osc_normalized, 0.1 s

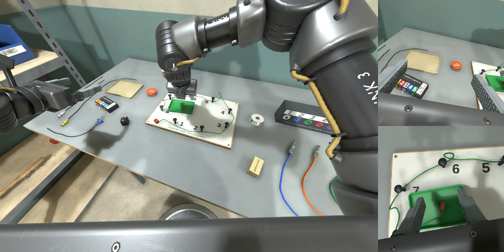R 599 8 60, 49 -8 -87, -17 -99 0, 55. L 506 349 185, 92 -25 -29, -28 -96 -6, 110. Base. Camera 128 -1 423, 63 -1 -77, -2 -100 0

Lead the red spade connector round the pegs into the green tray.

[-0.051, -0.045, 0.078, 0.005, -0.041, 0.097, -0.29, 0.000, 0.000, 0.000, 0.000, 0.000, 0.000, -1.00, 0.000, 0.000, 0.000]
